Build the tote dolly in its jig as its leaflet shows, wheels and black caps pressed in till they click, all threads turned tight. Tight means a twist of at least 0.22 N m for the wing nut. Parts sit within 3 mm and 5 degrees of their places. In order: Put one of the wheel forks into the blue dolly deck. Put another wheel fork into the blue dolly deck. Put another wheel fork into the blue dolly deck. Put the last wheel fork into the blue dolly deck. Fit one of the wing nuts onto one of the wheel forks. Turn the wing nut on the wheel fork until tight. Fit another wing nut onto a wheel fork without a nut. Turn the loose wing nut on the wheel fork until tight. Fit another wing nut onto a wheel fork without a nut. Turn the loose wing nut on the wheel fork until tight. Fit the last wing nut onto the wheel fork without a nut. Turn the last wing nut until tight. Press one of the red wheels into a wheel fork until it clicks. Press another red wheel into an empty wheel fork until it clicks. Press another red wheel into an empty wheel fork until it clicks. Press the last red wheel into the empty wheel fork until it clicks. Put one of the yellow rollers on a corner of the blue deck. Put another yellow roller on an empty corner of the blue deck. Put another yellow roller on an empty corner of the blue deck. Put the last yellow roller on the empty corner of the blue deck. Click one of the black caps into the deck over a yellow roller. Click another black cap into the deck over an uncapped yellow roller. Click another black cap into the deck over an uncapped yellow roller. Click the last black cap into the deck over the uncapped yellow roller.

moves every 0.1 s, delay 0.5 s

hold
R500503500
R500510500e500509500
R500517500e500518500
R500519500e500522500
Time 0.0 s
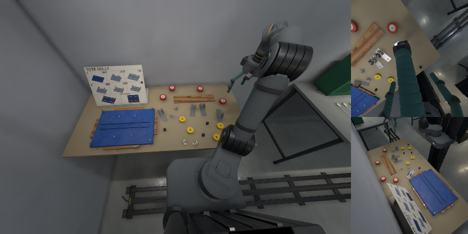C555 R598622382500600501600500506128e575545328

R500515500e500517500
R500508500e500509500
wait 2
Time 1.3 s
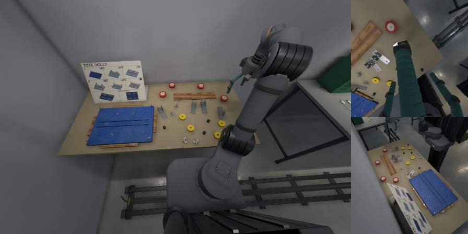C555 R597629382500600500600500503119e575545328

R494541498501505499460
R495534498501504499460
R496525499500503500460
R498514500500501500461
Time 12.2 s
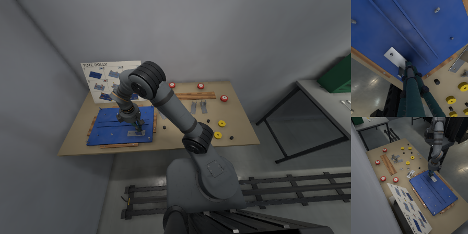C555 R440668345501600498495502600014e480557325

R501471500
R507460504
R515458509500502500500
R529468517500504499500
R542482523500505499500
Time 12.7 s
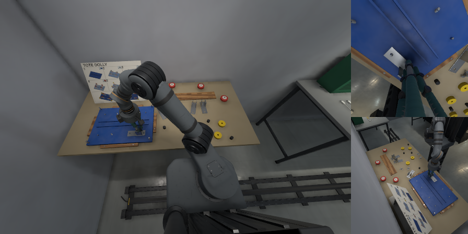C555 R441668345501600498495502600021e481556325

R548492526500506499500
R549497526500506499500
R548499526500506499500
R548500526500506500500
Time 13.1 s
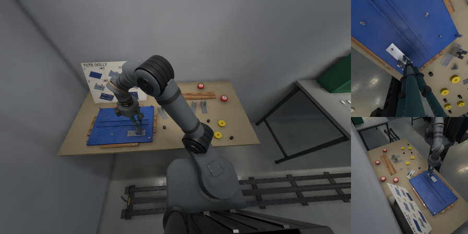C555 R445651348500600499496501600021e492549323

R548500526500506500500
R548500526500506499500
R548500526500506499500
R548500525500506499500
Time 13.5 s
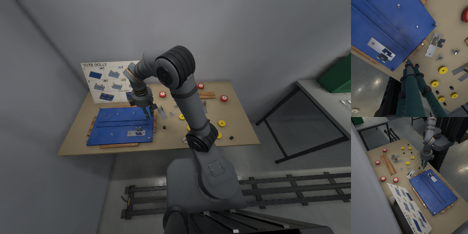C555 R465648359500600499505501600021e506546327

R548500526500507500500
R548500526500507500500
R548500526501506499500
R548500526501506499500
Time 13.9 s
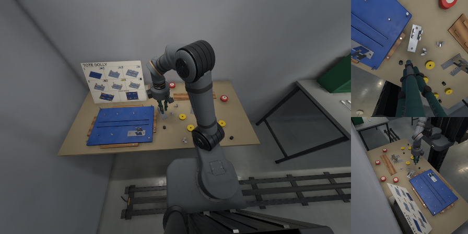C555 R486648370500600499514501599021e519545331

R547501526501506500500
R548503526500506500500
R547507526500506499500
R546511525501506499500
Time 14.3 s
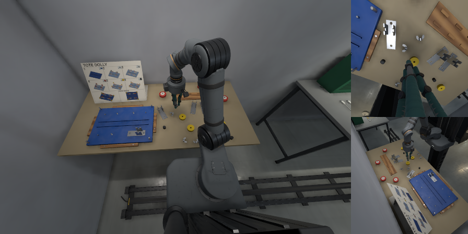C555 R508648381500600499524501597021e530546336

R544517524501505500500
R541521522501505500500
R534522519501504500500
R525519514501503500500
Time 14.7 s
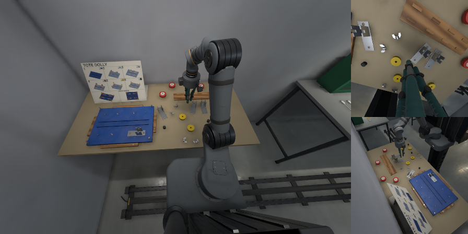C555 R531649394500600498533501594021e541549344

R513511507501502499500
R504503502
hold
hold
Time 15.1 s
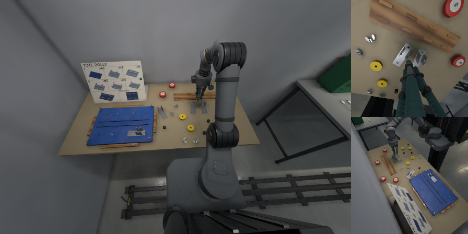C555 R547657403500600499540501592021e550556353

R499512499501500500500
R499523498
R499523498501501500500
R500517500
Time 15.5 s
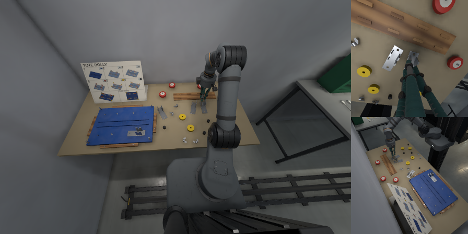C555 R552661406500600499542501591021e552558355

R500512500
R500510500
R500507500
R500503500
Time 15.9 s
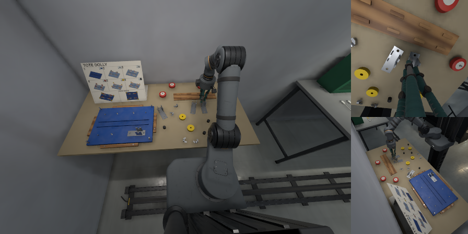C555 R552667405500600500542500591021e552560357

hold
hold
R500500500500500500479
hold
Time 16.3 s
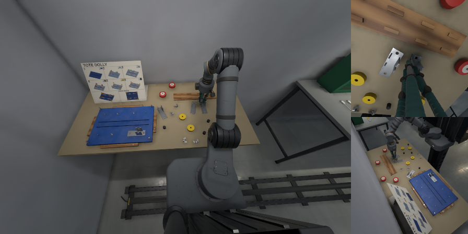C555 R552672405500600501543499590021e552562359

hold
hold
hold
hold
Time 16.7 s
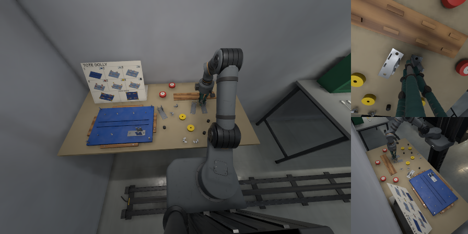C555 R552673405500600501543499590016e552562359

hold
hold
R499487500
R497473499500499500500
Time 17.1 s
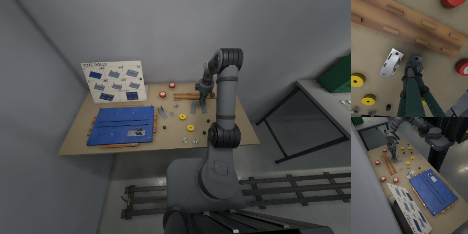C555 R552673405500600501543499590010e552562359

R489462496500495500500
R480460493500490500500
R470470491499486500500
R463483488499483500500
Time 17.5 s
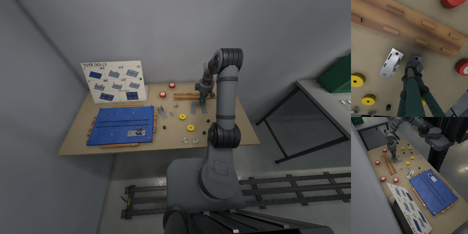C555 R552671405500600501543499590009e552561358

R460493487499482500500
R461498487500482500500
R461499488500482500500
R461499488499482500500
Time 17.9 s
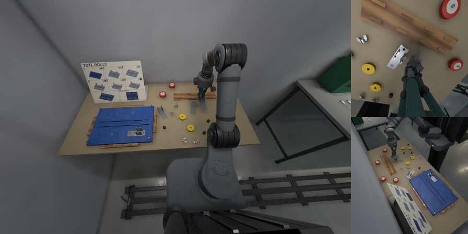C555 R544655403500600501530499595009e548554350

R461500487499482500500
R462500487500482500500
R461499488500482500500
R461499488500482500500
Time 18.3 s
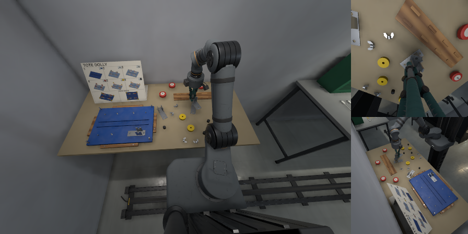C555 R524654396500600501500499600009e538551346

R461500488500482500500
R461500487500482500500
R462499487500482500500
R462499488500482500500
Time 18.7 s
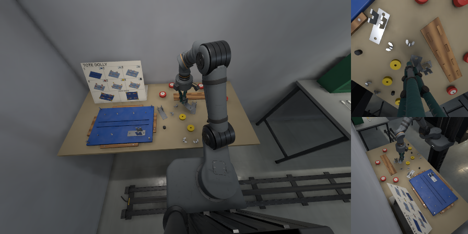C555 R510654391500600501476499597009e529551344

R461500488499482500500
R461500487500482500500
R461500487500482500500
R461499487500482501500
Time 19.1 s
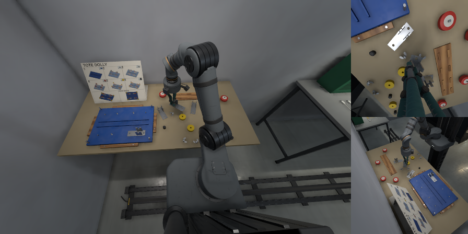C555 R493654386500600501450499587009e520551342

R461499488500483501500
R463499489500483500500
R469500490500485500500
R476500492500489500500
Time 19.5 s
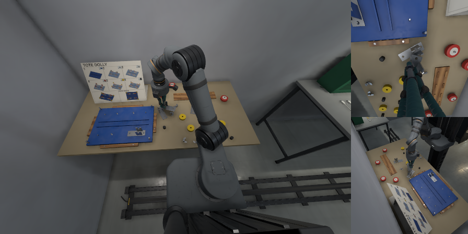C555 R476654380501600501428500570009e509553340

R487500496501494500500
R496499499
R500499500500500501500
hold
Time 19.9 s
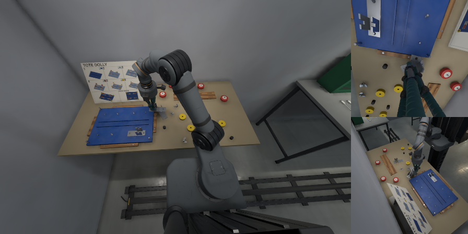C555 R460654375500600500413500549009e499556338

hold
hold
B500506500
B500516500
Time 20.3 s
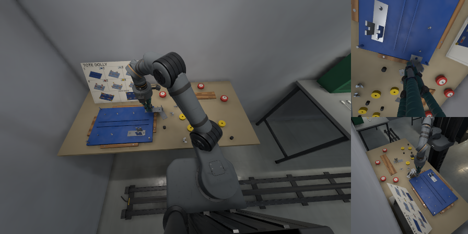C555 R456654374500600501411500545009e497557338

B500528500
R497500499 B500539500
B500549500
B501556500
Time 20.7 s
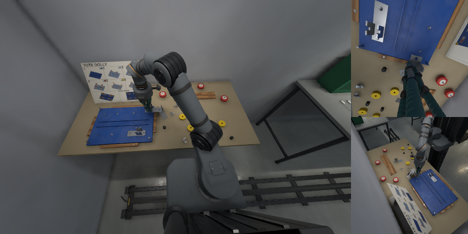C555 R456654374500600501411499545009e496557338

R499500500500500499500 B501561500
B500564500
B500565500
B500564500
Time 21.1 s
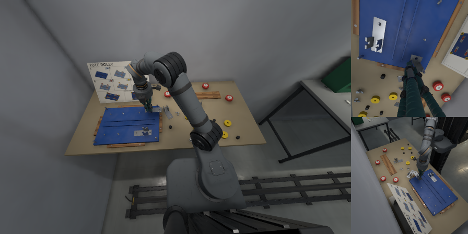C555 R456654374500600501411499545009e500557338

B500561500
B500556500
B500549500
B501540499
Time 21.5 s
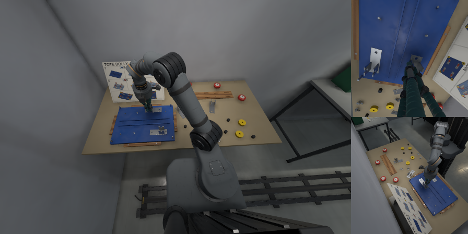C555 R456654374501600500411500545009e500557338

B501529499
R502499501500500501500 B499518500
B499507501
hold
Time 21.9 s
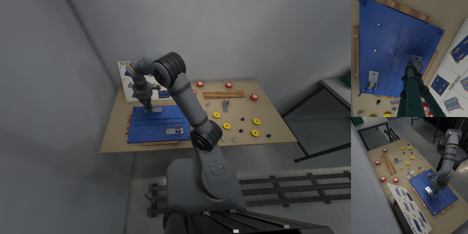C555 R456654374501600500411500545009e497557338

hold
hold
hold
R496506506501500500500
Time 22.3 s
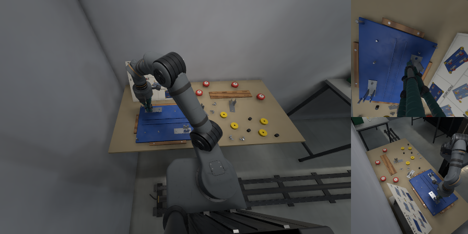C555 R456654374500600501411500545009e497557338

R493513513
R493516514501500500500
R495515509
R498512504
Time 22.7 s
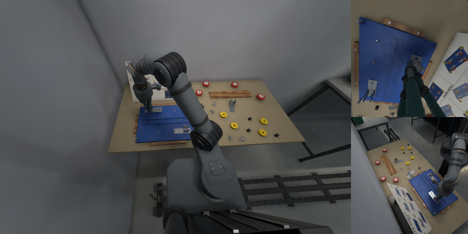C555 R456654374500600500411500545009e497557338

R500509501
R501509500
R500510500
R500509499
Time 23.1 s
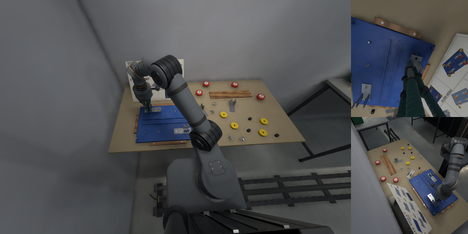C555 R454661379500600501411500545009e493562342

R500508499
R500507500
R500506500
hold
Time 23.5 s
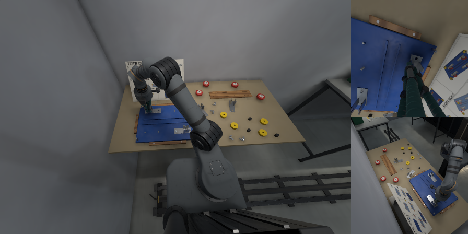C555 R454665379500600502411499545009e492564343

hold
R500503500500500500510
hold
hold
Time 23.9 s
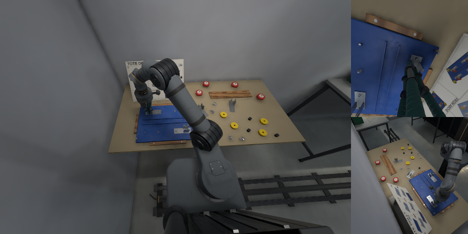C555 R453668380500600502411499545009e491565344

hold
hold
hold
hold
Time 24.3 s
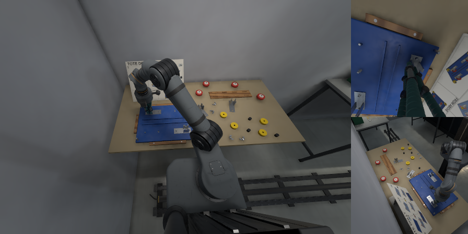C555 R454669379500600502411499545017e491565344

R500486500
R501471500500501500500
R507460501500503500500
R516459503500505499503
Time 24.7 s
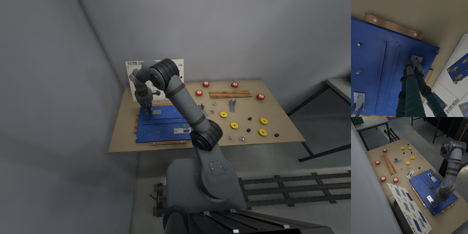C555 R454669379500600502411499545020e491565344

R532469507500510499500
R545482509499515500500
R553491510499517500500
R554496510499517500500
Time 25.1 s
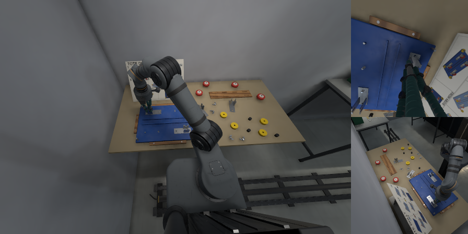C555 R455658379499600502412498547020e495560341

R553499510499518500500
R553500510499518500500
R554500510500517500500
R554500510500517499500
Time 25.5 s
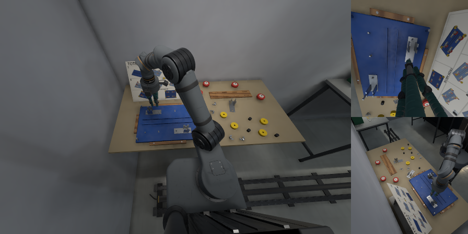C555 R472648383500600502422498563023e508553340

R553500510499518499500
R552500510499518500500
R553500510500517500500
R553499509500517500500
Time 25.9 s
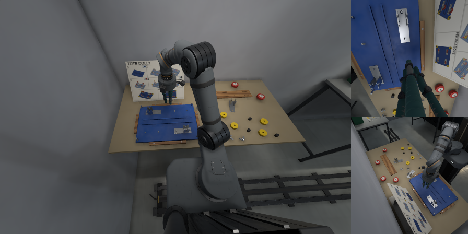C555 R495648387499600502442498581023e523549340

R553500509500517499500
R553500510500517499500
R553500511500517500500
R553500510500518500500
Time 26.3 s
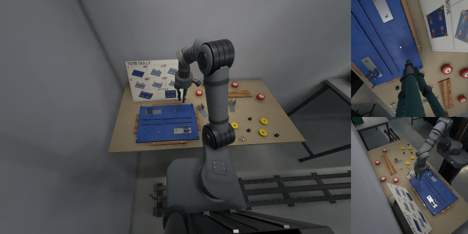C555 R522648392500600501468499595023e535548341

R553500510500518499500
R552500510500517499500
R552500510500517500500
R554500510500517500500
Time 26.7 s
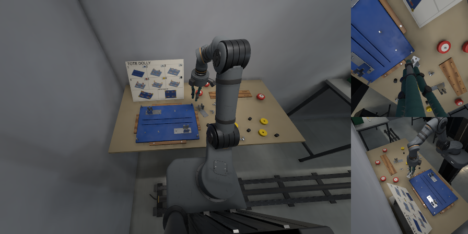C555 R542648396500600501491499600023e548549343

R554501510500517499500
R552503511500518499500
R551507511500517499500
R551512510501517500500
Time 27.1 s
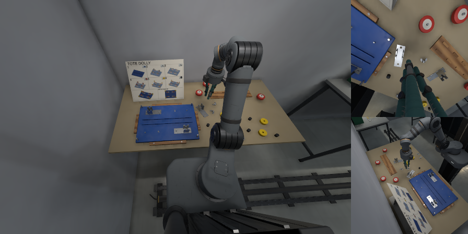C555 R565648401500600500517500598023e560552346

R550517509501516500500
R546521509501515499500
R537522508501512499500
R527519506501509499500
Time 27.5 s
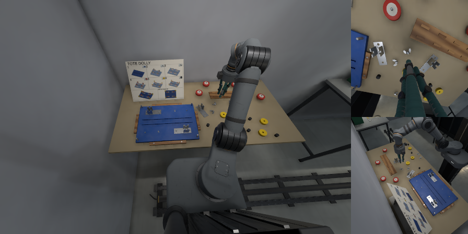C555 R588649405500600499543501591023e572559352

R516511503501505499500
hold
hold
hold
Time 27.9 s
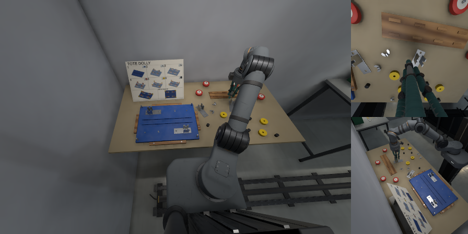C555 R607658409500600499562501579023e584571357

hold
hold
R499512501
R499523501
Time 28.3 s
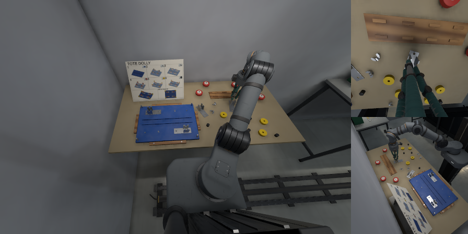C555 R612661409500600500565500576023e587574358

R499524501
R500517501500500500500
R500513500
R501510500
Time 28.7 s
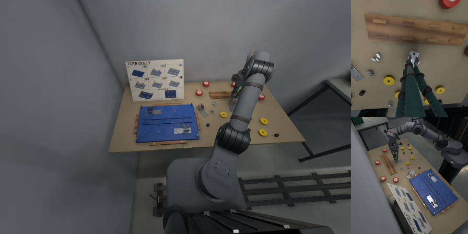C555 R612662410500600500565500576023e587574358

R500507499
R500503500500500500500
hold
hold
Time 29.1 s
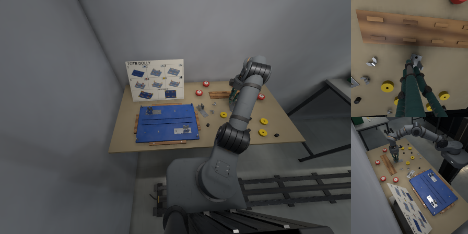C555 R611671410500600500565500576023e588578360

hold
R500500500500500500477
hold
hold
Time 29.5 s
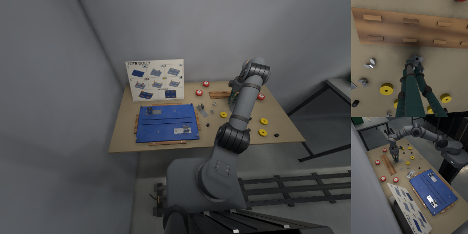C555 R611673410500600500565500576023e588579360

hold
hold
hold
hold
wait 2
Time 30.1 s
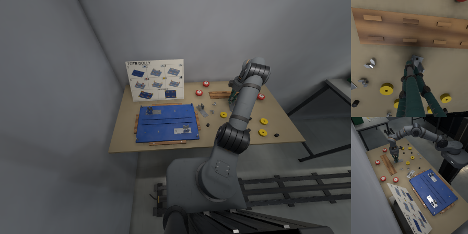C555 R611673410500600500565500576010e588579360

hold
R500485500
R498470500500501500500
R489460498500505500500
